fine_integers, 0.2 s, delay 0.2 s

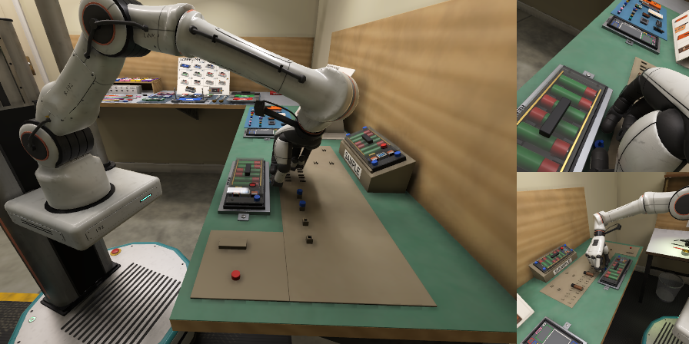R 583 195 828, -23 -9 -97, -35 94 0, 12, tips 24 43 154, 25 90 157, 9 62 105, -14 57 94, -30 56 84. Base. Camera 749 -343 1143, -32 83 -46, 93 37 1
58293,19537,82813,5137,-28549,664,1174,2422,4272,15418,2489,9000,15663,901,6152,10516,-1404,5689,9361,-3027,5554,8410,0,0,0

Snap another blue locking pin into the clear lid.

58274,19525,82028,5137,-28547,666,1181,2433,4204,15420,2455,8967,15616,874,6217,10500,-1413,5692,9376,-2985,5568,8341,6,-4,2
